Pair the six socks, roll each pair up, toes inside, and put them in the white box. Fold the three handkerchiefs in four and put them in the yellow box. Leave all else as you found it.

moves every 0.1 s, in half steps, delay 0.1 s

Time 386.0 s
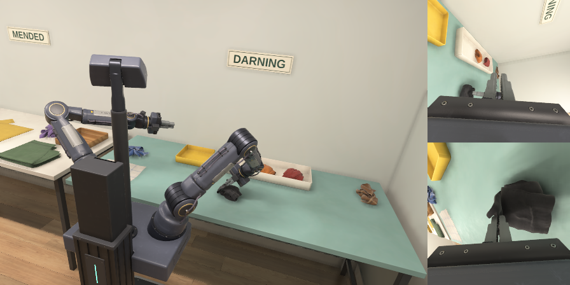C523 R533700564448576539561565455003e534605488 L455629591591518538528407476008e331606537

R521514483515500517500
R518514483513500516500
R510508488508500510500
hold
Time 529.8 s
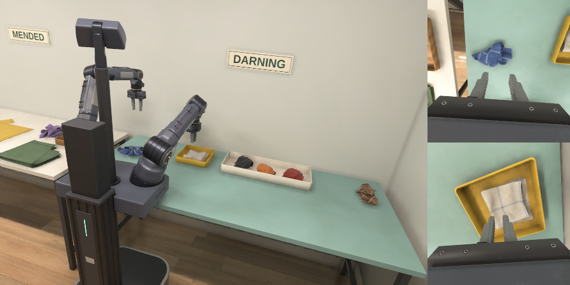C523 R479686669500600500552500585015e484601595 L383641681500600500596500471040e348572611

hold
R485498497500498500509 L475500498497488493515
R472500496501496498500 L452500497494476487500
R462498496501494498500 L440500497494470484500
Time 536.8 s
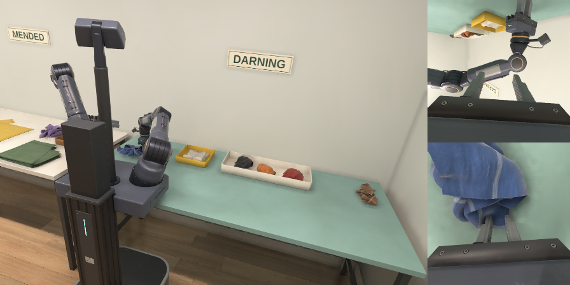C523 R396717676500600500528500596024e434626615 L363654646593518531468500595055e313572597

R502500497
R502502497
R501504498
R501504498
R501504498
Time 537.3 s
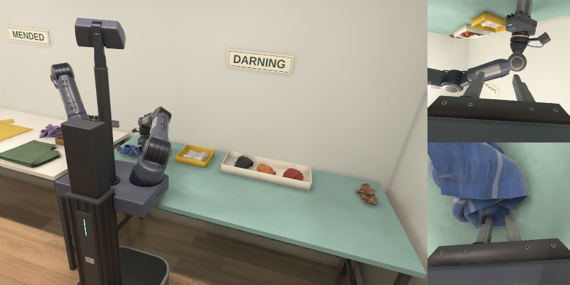C523 R396718676500600500528500596024e434626615 L363654646593518531468500595055e313572597

R502504497
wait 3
R502504497500500500497
R501504496500500500496
R500504493500500500508
hold
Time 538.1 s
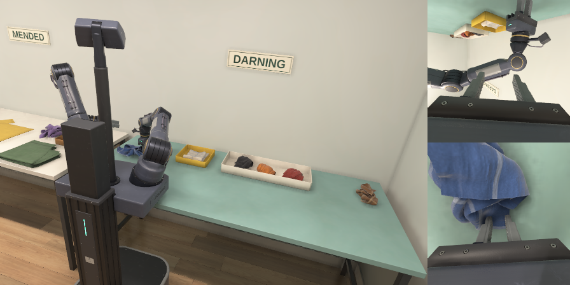C523 R396718676499600500528500596024e434627615 L363654646593518531468500595055e313572597

R500504493500500500497
R500504493
R501504491
R501504491500500500497
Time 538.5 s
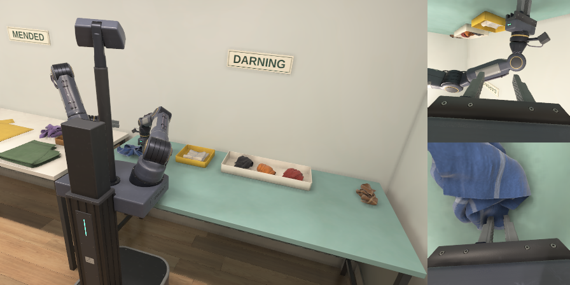C523 R396718675499600500528500596018e435626615 L363654646593518531468500595055e313572597

R500504493
R500504493500500500497
R501504491
R501504491500500500497
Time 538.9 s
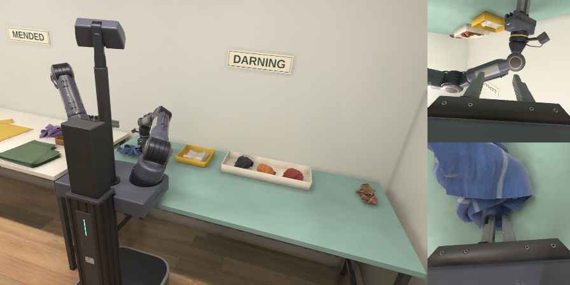C523 R395718675499600500528500596013e435625615 L363654646593518531468500595055e313572597

hold
R500504493498500499497
hold
R500504493500500500497
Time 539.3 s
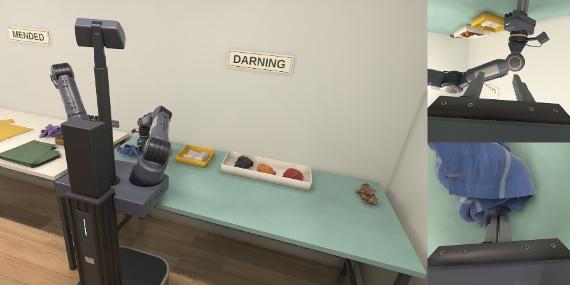C523 R395718674499600500528501596003e435625615 L363654646593518531468500595055e313572597

hold
hold
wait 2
R501502496500498500506
hold
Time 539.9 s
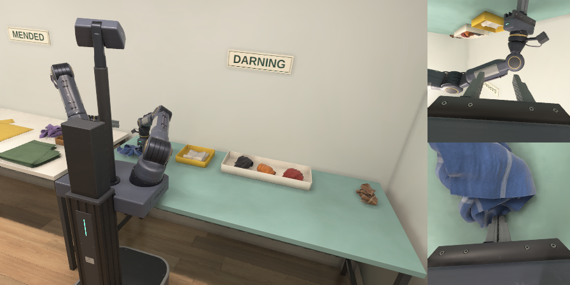C523 R395718674499600500528500596001e435624615 L363654646593518531468500595055e313572597

hold
R502502497
hold
hold
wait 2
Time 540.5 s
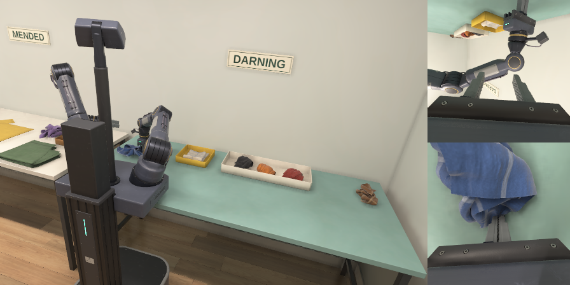C523 R395718674499600500528500596002e435624615 L363654646593518531468500595055e313572597

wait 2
R502484497
R503470495499502497500
R503460495
R503460495
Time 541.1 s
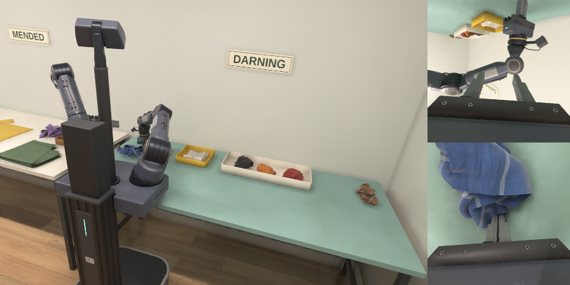C523 R395714673500600500528500596002e435622615 L364654646593518531468500595055e313572597

R503460495
R503458495
R506460494
R507460493
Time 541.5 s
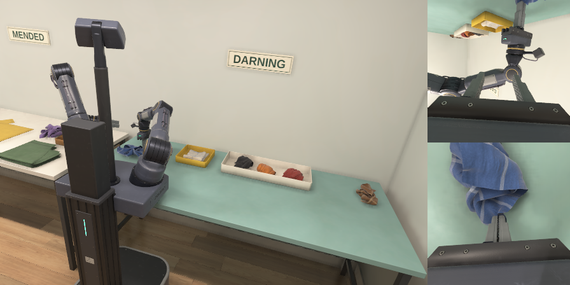C523 R396706673500600500528500596002e436617613 L363654646593518531468500595055e313572597

R507460493
R509458494
R509460494
R509460494
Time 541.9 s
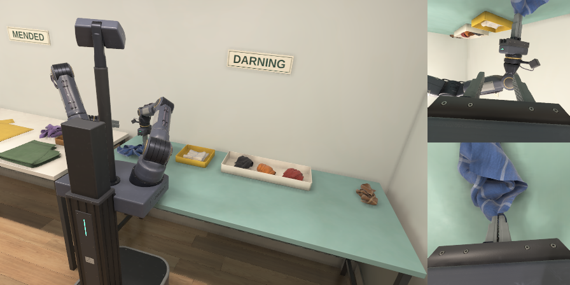C523 R397698672500600500528500596002e438611612 L363654646593518531468500595055e313572597

R510460492
R508460491
R510460492
R509464494
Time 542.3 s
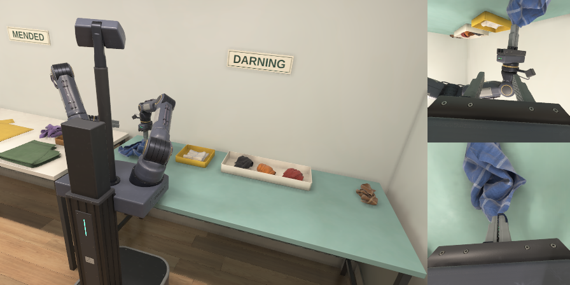C523 R399690671500600500528500596002e440606610 L363654646593518531468500595055e313572597

R506476494
hold
hold
hold
